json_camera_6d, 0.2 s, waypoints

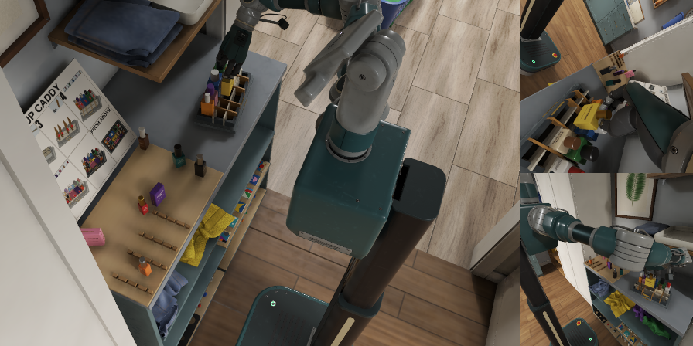R -91 -299 1572, -41 47 79, -14 82 -56, 12, tips 14 33 124, 23 61 125, 6 59 125, -10 43 56, -22 42 51. Base. Camera 1321, 6 -54 -84
{"arm": {"position": [-0.091, -0.299, 1.572], "rotation": [0.902, 0.338, 0.267, -0.141, 0.818, -0.557], "gripper": 0.012, "thumb": [0.014, 0.033, 0.124], "index": [0.023, 0.061, 0.125], "middle": [0.006, 0.059, 0.125], "ring": [-0.010, 0.043, 0.056], "little": [-0.022, 0.042, 0.051]}, "base": [0.000, 0.000, 0.000]}

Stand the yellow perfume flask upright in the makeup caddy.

{"arm": {"position": [-0.092, -0.296, 1.582], "rotation": [0.905, 0.335, 0.262, -0.143, 0.821, -0.553], "gripper": 0.001, "thumb": [0.016, 0.054, 0.116], "index": [0.021, 0.050, 0.121], "middle": [0.006, 0.049, 0.121], "ring": [-0.010, 0.043, 0.056], "little": [-0.022, 0.042, 0.051]}, "base": [0.000, 0.000, 0.001]}
